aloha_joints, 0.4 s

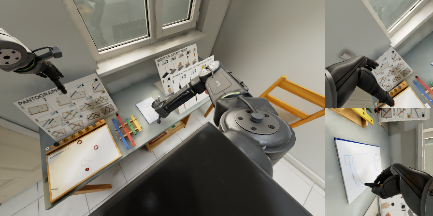R joints 70 48 -123 102 4 -62 71, 491 -293 61, 17 -55 -82, 94 34 -4, 7, tips 15 30 104, 18 51 105, 4 47 105, -8 28 88, -14 28 74. L joints 123 29 -112 101 81 -67 74, 564 75 442, 0 0 -100, -100 0 0, 81, tips 13 10 103, 18 -89 104, 3 -90 105, -11 -90 102, -24 -88 86. Torso joints 793. Base. Head -36 55. Camera 112 -43 711, 46 -34 -82, -59 -81 0
[2.143, 0.510, -1.963, 1.763, 1.414, -1.166, 1.298, 1.00, 0.013, 0.010, 0.103, 0.018, -0.089, 0.104, 0.003, -0.090, 0.105, -0.011, -0.090, 0.102, -0.024, -0.088, 0.086, 1.223, 0.844, -2.146, 1.776, 0.064, -1.083, 1.235, 0.09, 0.015, 0.030, 0.104, 0.018, 0.051, 0.105, 0.004, 0.047, 0.105, -0.008, 0.028, 0.088, -0.014, 0.028, 0.074, 0.793, 0.000, 0.000, 0.000, -0.630, 0.965]

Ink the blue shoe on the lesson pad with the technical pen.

[2.143, 0.510, -1.963, 1.763, 1.414, -1.166, 1.298, 1.00, 0.013, 0.010, 0.103, 0.018, -0.089, 0.104, 0.003, -0.090, 0.105, -0.011, -0.090, 0.102, -0.024, -0.088, 0.086, 1.210, 0.832, -2.142, 1.755, 0.058, -1.075, 1.241, 0.00, 0.013, 0.039, 0.101, 0.017, 0.044, 0.103, 0.004, 0.045, 0.103, -0.008, 0.026, 0.086, -0.013, 0.028, 0.073, 0.793, 0.000, 0.000, 0.000, -0.630, 0.965]
